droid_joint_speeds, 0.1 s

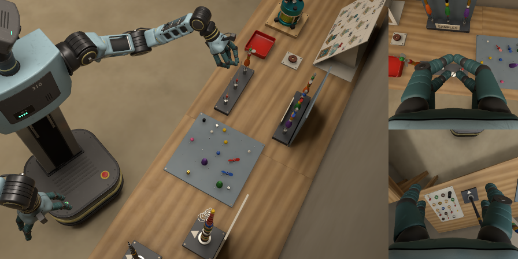R joints 129 33 -110 81 -59 98 134, 500 -172 1131, 0 0 -100, 0 100 0, 112, tips 19 -66 131, 19 66 131, -19 66 131, -19 -66 131. L joints -4 54 56 94 52 -90 82, 399 686 1028, 62 26 -74, 40 -92 1, 0, tips 19 7 130, 19 -6 130, -19 -11 131, -19 13 131. Torso joints 660. Base. Camera 966 -86 2239, -32 34 -88, 66 75 5

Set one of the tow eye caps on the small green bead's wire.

[0.00, 0.00, 0.00, 0.00, 0.00, 0.00, 0.00, 0.00, 0.000, 0.000, 0.000, 0.000, 0.000, 0.000, 0.000, 0.000, 0.000, 0.000, 0.000, 0.000, 0.12, 0.38, 0.08, -0.89, 0.03, 0.19, -0.43, 1.00, 0.000, 0.000, 0.000, 0.000, 0.000, 0.000, 0.000, 0.000, 0.000, 0.000, 0.000, 0.000, 0.001, 0.000, 0.000, 0.00]
